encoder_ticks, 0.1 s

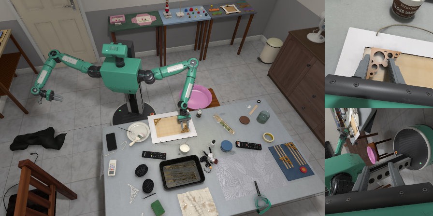R joints 49 108 -67 100 -22 94 -22, 320 -518 181, -11 88 -47, 5 -47 -88, 42. L joints 60 116 -96 126 -152 27 74, 372 619 29, 65 23 -73, 33 -94 0, 40. Torso joints 503. Base. Camera 1321 569 1545, -60 -10 -80, -15 99 -1
2608,3279,1285,3184,1802,3114,1793,42,2733,3365,961,3483,319,2359,2885,40,503,0,0,2048

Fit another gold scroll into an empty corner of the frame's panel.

2608,3279,1285,3184,1802,3114,1793,42,2748,3354,934,3474,294,2359,2901,37,504,0,0,2048
